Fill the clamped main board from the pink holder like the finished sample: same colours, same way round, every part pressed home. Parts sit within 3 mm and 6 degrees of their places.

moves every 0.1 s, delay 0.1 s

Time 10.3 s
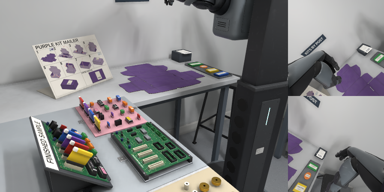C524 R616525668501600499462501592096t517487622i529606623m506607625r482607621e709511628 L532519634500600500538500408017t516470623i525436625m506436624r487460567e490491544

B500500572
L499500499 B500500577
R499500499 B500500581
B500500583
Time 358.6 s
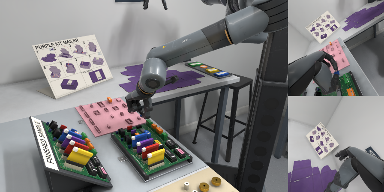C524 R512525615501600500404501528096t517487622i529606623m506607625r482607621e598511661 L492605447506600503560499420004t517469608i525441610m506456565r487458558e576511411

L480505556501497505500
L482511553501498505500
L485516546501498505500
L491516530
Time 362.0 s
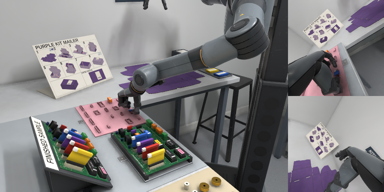C524 R512525615501600500404501528096t517487622i529606623m506607625r482607621e598511661 L480617479495600504565507424017t517477607i526431609m506456575r487460567e565530417

hold
L500499500
L500498500
L500497500
L500495500
L500493500
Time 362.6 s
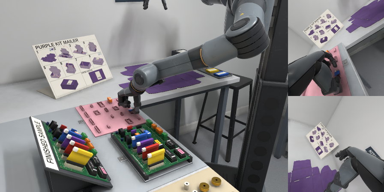C524 R512525615501600500404501528096t517487622i529606623m506607625r482607621e598511661 L480616479495600504565507424016t517477607i526431609m506456575r487460567e565530417

L500492500
L500491500
L500490499
L500492500
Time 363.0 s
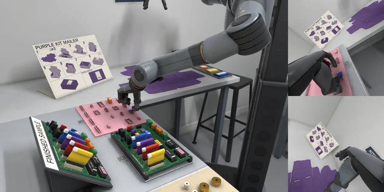C524 R512525615501600500404501528096t517487622i529606623m506607625r482607621e598511661 L480612479495600504564507424016t517477607i526431609m506456575r487460567e565527416

L500494500
hold
hold
hold
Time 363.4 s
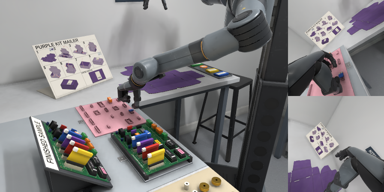C524 R512525615501600500404501528096t517487622i529606623m506607625r482607621e598511661 L480610479495600504564506424016t517477607i526431609m506456575r487460567e565525415

Lt500500501i500499502
L500499500t500505508i501492510
Lt499518515i501478516
Lt500528514i503471513
Lt500530506i502476505
Li501486499
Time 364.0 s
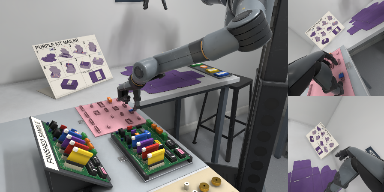C524 R512525615501600500404501528096t517487622i529606623m506607625r482607621e598511661 L480610479495600504564507424043t516492622i528409625m506456575r487460567e565525415

Lt500510499
Li500497499
Lt500502500
hold
hold
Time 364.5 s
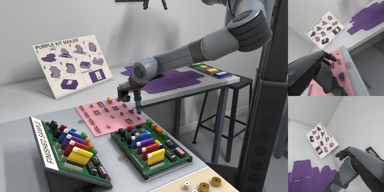C524 R512525615501600500404501528096t517487622i529606623m506607625r482607621e598511661 L480610479495600504564507424071t517513622i529395624m506456575r487460567e565525415

hold
L501496500499505502500t500495502i499510502
L501492500498511505500t500489502i498516501
L501492500498518508500t500488502i498515501
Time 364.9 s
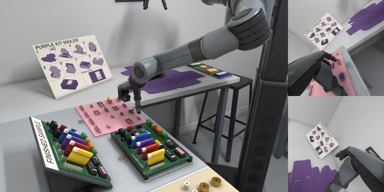C524 R512525615501600500404501528096t517487622i529606623m506607625r482607621e598511661 L480609479493600503560507421066t517511623i528400625m506456575r487460567e565524415

L502494501497522509500t500490501i499511500
L501496500497524510500t500489500i499511500
L502498499498525510500t500491500i499511500
L502499499500526511500t500490500i499511500
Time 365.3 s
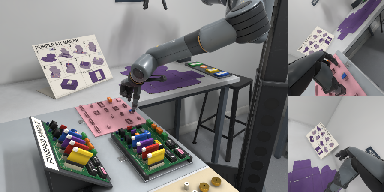C524 R512525615501600500404501528096t517487622i529606623m506607625r482607621e598511661 L481607479480598503531510405043t517496624i527417625m506456575r487460567e563520415

L502499500501526511500t500490500i499512500
L502500499502526511500t500491500i499507500
L502501498502525511500t500492500i500506500
L501501498503525511500t500492500i500503500
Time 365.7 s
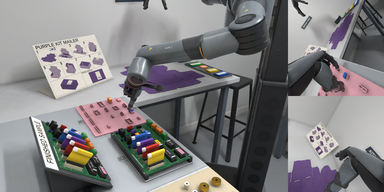C524 R512525615501600500404501528096t517487622i529606623m506607625r482607621e598511661 L481606479467593515492513401026t517485624i526429625m506456575r487460567e565527416

L500501498504526510500t500491500
L500502498506526509500t500498499i500505499
L500504498506525508500t500498500i500501500
L500505499507524507500t500497500
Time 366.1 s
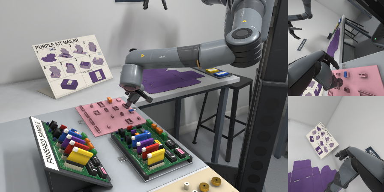C524 R512525615501600500404501528096t517487622i529606623m506607625r482607621e598511661 L481606479463586535455516412017t517478624i525434625m506456575r487460567e565537419

L499505499507523506500
L499504499505518505500
L500504499503512503500
L501504499502507502500
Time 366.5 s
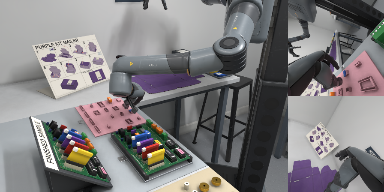C524 R512525615501600500404501528096t517487622i529606623m506607625r482607621e598511661 L481608479468579552430517431014t517475624i525433625m506456575r487460567e558544426

L500502499501504501500
L500502499
hold
L500501500
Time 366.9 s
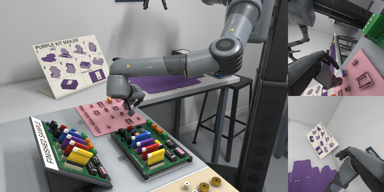C524 R512525615501600500404501528096t517487622i529606623m506607625r482607621e598511661 L481609478470578555426517435014t517475624i525433625m506456575r487460567e556545428

hold
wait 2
L501506500499500501500
L501511500499500502500
L501510500
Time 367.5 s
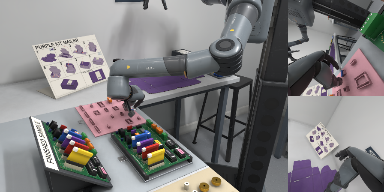C524 R512525615501600500404501528096t517487622i529606623m506607625r482607621e598511661 L481611478470578554426516435014t517475624i525433625m506456575r487460567e556546428

L500506500
L500504500
hold
hold
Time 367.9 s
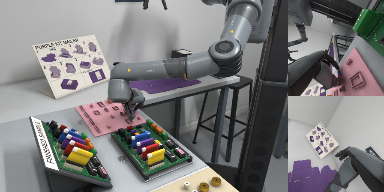C524 R512525615501600500404501528096t517487622i529606623m506607625r482607621e598511661 L481613478469578554426515435013t516474624i525433625m506456575r487460567e556547429

L500501500
hold
Lt501501500
L500501501
hold
Lt501497500i500504500
Lt501495500i500506500
Li499506500
L500501500t501495500i500506500
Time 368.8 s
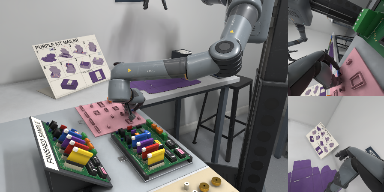C524 R512525615501600500404501528096t517487622i529606623m506607625r482607621e598511661 L481613478469578554426515435009t516472624i525437625m506456575r487460567e556547429

Lt500495500i499506500
Lt501499499i500503499
Lt501495498i499506497m500500499r500500499
Lt502491497i499509496m500500497r500500497
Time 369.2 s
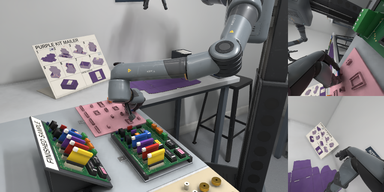C524 R512525615501600500404501528096t517487622i529606623m506607625r482607621e598511661 L481613478469578554426515435006t516470624i525440626m506456575r487460567e556547429

hold
Lt501494499i499505499m500500497r500500497
Lt501496500i500504499m500500497r500500497
L500499500m500500497r500500497
L500497500m500500497
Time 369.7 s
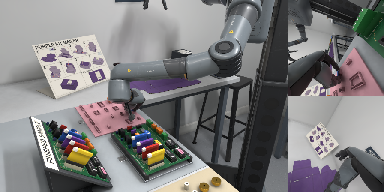C524 R512525615501600500404501528096t517487622i529606623m506607625r482607621e598511661 L481614478469578554426516435005t516470623i525440625m506456571r487460563e556547429

L499495500r500499498
L500493500e499494497
L500492500
L500492500
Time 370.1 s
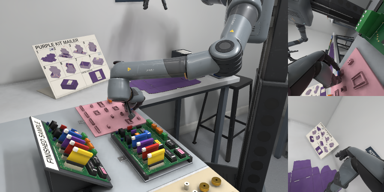C524 R512525615501600500404501528096t517487622i529606623m506607625r482607621e598511661 L481612478469578554426516435006t516470624i525440625m506456568r487459560e556546428

L500493500
L500495500
L500497500
hold
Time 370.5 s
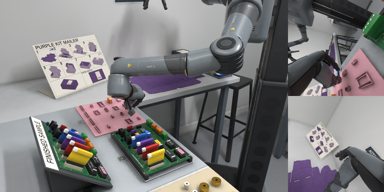C524 R512525615501600500404501528096t517487622i529606623m506607625r482607621e598511661 L481609478469578554426515435006t516470624i525440625m506456568r487459560e556545427

hold
hold
L502497499496495499500
L503495497491489497500
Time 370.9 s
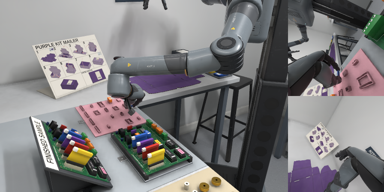C524 R512525615501600500404501528096t517487622i529606623m506607625r482607621e598511661 L481609478469579553426515434006t516470624i525440625m506456568r487459560e556544427

L503495496487482495500
L503495496484478492500
L504496495483476489500e506471485
L503497495485475488500e500471489
